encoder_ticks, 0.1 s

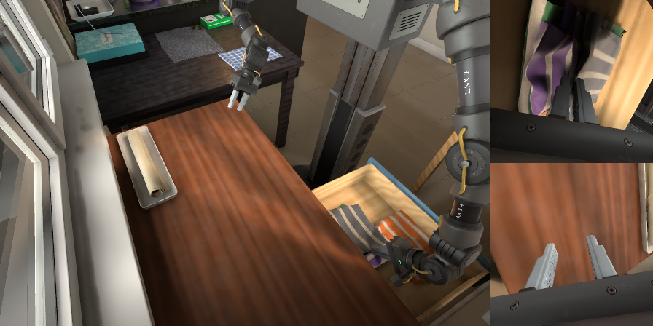R joints 26 47 -98 122 36 -62 -29, 364 -203 910, 58 16 -80, 82 -3 58, 40. L joints 18 48 -101 32 3 59 102, 227 497 725, 6 -67 -74, -4 -74 67, 6. Torso joints 940. Camera 783 602 1606, -32 -57 -76, -86 51 -1
2340,2581,937,3437,2463,1341,1722,40,2251,2595,894,2415,2083,2715,3213,6,940

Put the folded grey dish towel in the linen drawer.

2340,2581,937,3437,2464,1342,1722,40,2243,2568,901,2347,2079,2754,3212,6,940
